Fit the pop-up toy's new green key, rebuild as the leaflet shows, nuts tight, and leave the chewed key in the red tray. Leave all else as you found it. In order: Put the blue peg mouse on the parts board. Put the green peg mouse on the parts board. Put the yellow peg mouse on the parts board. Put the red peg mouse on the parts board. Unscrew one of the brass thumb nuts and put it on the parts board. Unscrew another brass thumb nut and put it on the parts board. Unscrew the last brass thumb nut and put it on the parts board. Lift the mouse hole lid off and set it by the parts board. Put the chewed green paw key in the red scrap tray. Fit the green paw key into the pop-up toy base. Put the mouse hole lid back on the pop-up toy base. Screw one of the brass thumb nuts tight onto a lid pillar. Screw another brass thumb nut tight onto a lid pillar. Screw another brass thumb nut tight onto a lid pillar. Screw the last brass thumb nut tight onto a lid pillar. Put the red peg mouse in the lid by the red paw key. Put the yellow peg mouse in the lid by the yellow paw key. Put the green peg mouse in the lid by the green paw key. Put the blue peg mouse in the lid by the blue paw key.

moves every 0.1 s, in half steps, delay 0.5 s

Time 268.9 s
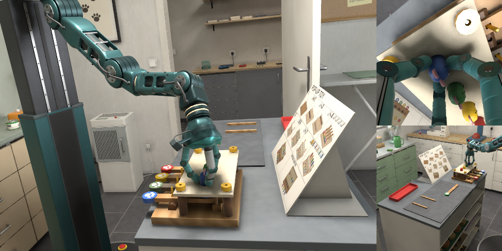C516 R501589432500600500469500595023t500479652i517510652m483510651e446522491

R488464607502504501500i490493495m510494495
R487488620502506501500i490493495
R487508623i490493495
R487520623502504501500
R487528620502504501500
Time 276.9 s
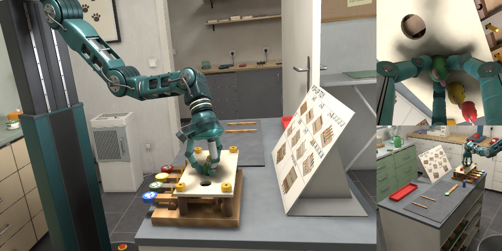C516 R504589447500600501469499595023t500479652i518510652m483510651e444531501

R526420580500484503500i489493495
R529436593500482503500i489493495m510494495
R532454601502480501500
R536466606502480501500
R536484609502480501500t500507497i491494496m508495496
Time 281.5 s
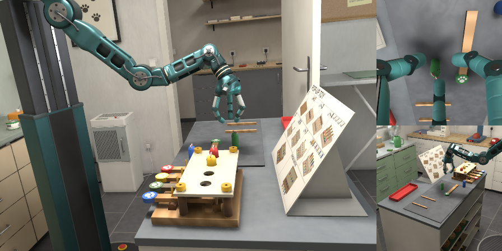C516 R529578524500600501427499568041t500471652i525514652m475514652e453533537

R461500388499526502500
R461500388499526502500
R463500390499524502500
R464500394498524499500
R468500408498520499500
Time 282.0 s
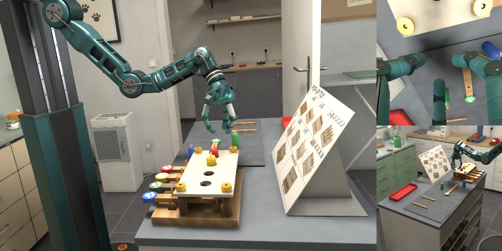C516 R519578495500600501445499584041t500471652i525514652m475514652e447537524

R480500443498512499500
hold
R500498500499502502500
hold
R502500501
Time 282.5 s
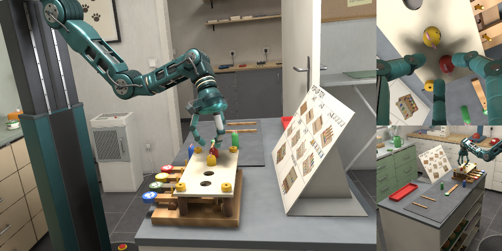C516 R509578466500600501465499594041t500471652i525514652m475514652e445535511

hold
R500504500
R500526500
R500550500
R500548500
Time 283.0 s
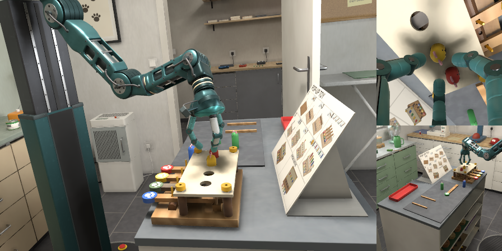C516 R507578462500600500469500595041t500471652i525514652m475514652e445534508

R500532500
R500522500
R500518500t500502500i498499500m502499500
R500512500t500507500i493496500m507496500
Rt500511500i490494500m510494500
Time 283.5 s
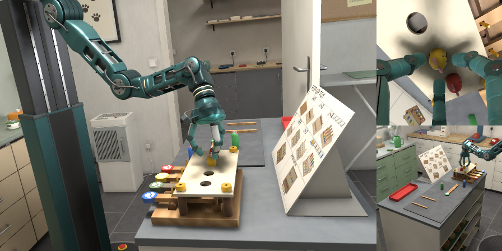C516 R507584461499600501469499595041t500471652i525514652m475514652e444535508

Rt500506501i496498500m504498500
Rt500503499i495497498m506497498
Rt500505497i491495495m508495495
Rt500508496i489494495m510494495
hold
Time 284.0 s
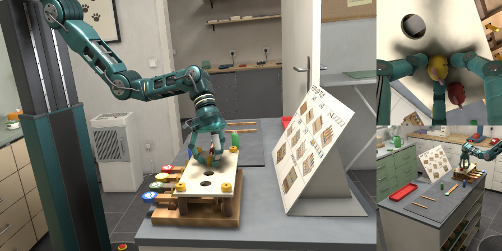C516 R507589461500600500469499595033t500475652i521512653m479512653e444535509

Rt500505498i493496497m506497498
R500492500
R500454500m506496497
R500414500
R499388507
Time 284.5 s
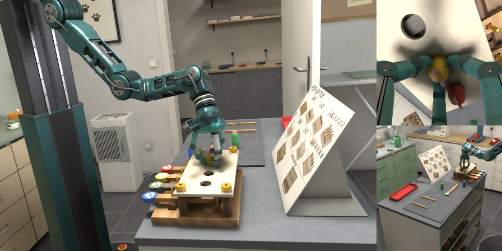C516 R507589461500600500469500595023t500479652i517510652m484509651e444535509

R496386523t500507497i491495496m508495496
R495410559500502500500t500508496i490494495m509494495
R491446592502504501500t500509496i490493495
R487480615502504501500
R485502623502506501500m509494496
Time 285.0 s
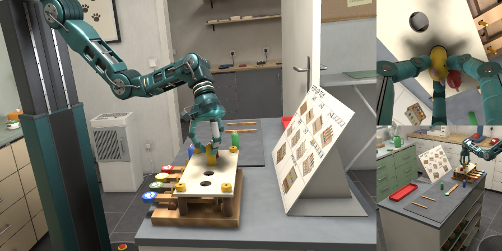C516 R507578461500600500469500595023t500479652i517510652m484509652e445535508

R485522623502506501500
R484532620502506501500
R485540616502504501500
R487546615502504501500t500507497i493494496m507495496
R488556610502506501500t500506498i494495497m505496497
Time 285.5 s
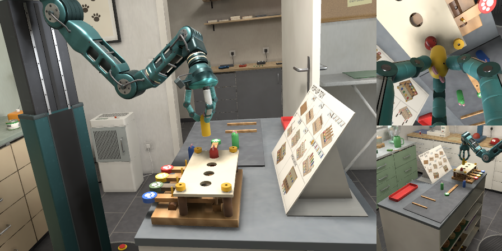C516 R505561482501600500471500596023t500479651i517510652m484509651e446536516

R487564605i494495497m505496497
R488574595502504501500i495495497m505496498
R488586582502504501500i495495497m505496497
R492596556i494495497m506495497
R496596533t500508497i493494496m507494497
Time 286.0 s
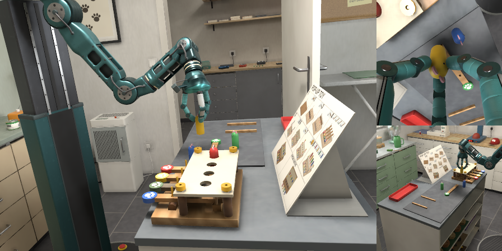C516 R502571512501600500476500597023t500479651i517510652m484509652e439544532

R498578514t500509496i491493495m508494496
R499554504i491492495m508493496
R500528500i491493495m508493495
Ri491492496m508493496
Ri491493496m508493496
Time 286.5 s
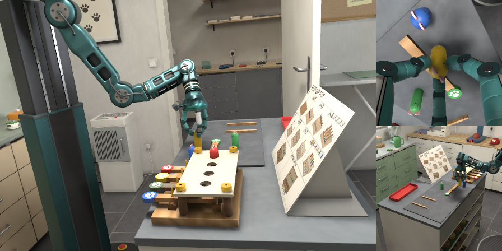C516 R499593533500600500479500598023t500479652i517510652m484509651e432548541

Ri492493496m508493496
Rt500506497i494494497m506495497
Rt500502499i498498499m502498499
R500506500500502500500t500499500i501500500m499500500
Rt500499500m499501500
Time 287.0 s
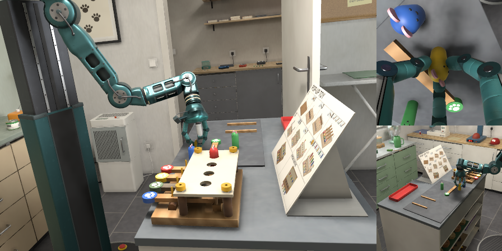C516 R499602534500600500479500598022t500479651i517510651m484509651e430549541

Rt500498500i501501500m498501500
Rt500498500i502501500m498501500
R498490499t500495500i506503500m494503500
R498452499t500495501m494504501
R501412496i505503501
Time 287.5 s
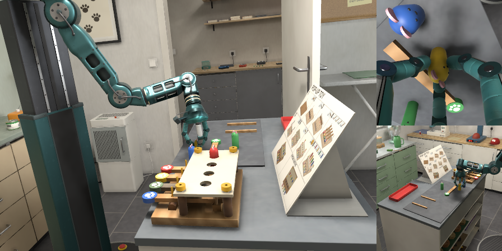C516 R499603534501600500480500598025t500478651i518510652m483510651e430549541

R506392474500498500500m497502501
R510398448
R517430415502494501500
R523466389500492503500
R526488373499492502500
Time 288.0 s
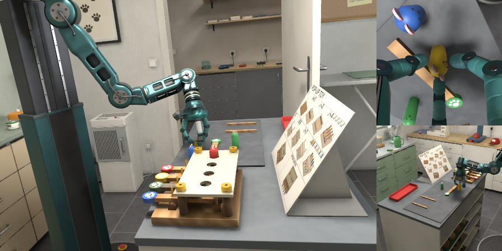C516 R499596534501600501480500598037t500472652i523513652m477513652e430549541

R528496371498494499500
R526500373498494499500
R525500374498492499500
R524500379498492499500
R521502392498494499500
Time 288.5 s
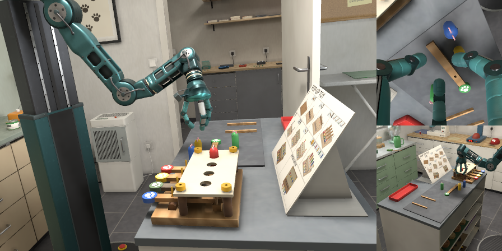C516 R503578515500600501476499597040t500471652i525514653m476514652e437545535

R514502434
R507500477
hold
hold
hold
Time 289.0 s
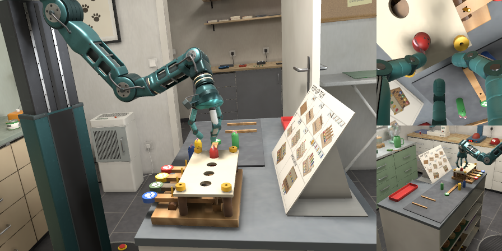C516 R509578482499600501470499595040t500471652i525514653m475514652e444539520

hold
hold
R503502500
hold
hold
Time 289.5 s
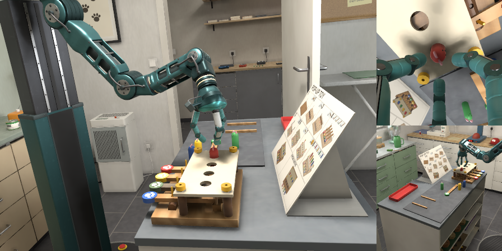C516 R511578476500600500469500595040t500471652i525514653m475514652e445537515

hold
hold
R498508499
R498520499
R497540500
